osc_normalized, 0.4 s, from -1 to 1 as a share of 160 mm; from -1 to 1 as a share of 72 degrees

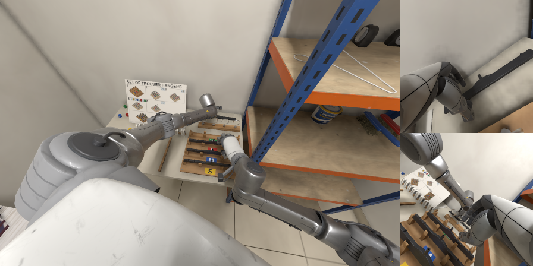R 469 150 1053, 35 35 -87, 62 61 50, 25, tips 15 30 134, 25 71 135, 7 71 135, -12 72 131. L 789 390 880, -1 -1 -100, -92 -40 1, 25, tips 15 -22 122, 17 -79 123, 7 -47 80, -11 -44 71. Base. Head 33 51. Camera 121 43 1593, 53 34 -78, 55 -84 0

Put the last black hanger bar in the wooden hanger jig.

[-0.002, 0.005, 0.000, 0.000, -0.002, -0.001, 0.52, 0.000, 0.000, 0.000, 0.000, 0.000, 0.000, 0.000, 0.000, 0.000, 0.000, 0.000, 0.000, -0.003, 0.002, -0.019, 0.000, 0.000, 0.000, 0.52, 0.000, 0.000, 0.000, 0.000, 0.000, 0.000, 0.000, 0.000, 0.000, 0.000, 0.000, 0.000, 0.000, 0.000, 0.000, 0.000, 0.000]
